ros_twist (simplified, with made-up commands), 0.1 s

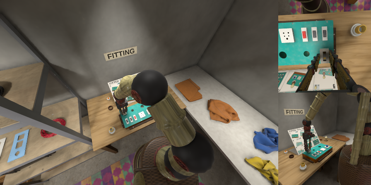R 438 299 98, 0 1 -100, -34 94 1, 33. Base. Camera 47 186 914, 59 -5 -80, -8 -100 0

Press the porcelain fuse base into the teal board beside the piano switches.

twist: {linear: {x: 0.002, y: -0.007, z: -0.009}, angular: {x: 0.00, y: 0.00, z: 0.00}}
gripper: {position: 0.022}
cmd_vel: {linear: {x: 0.000, y: 0.000}, angular: {z: 0.00}}
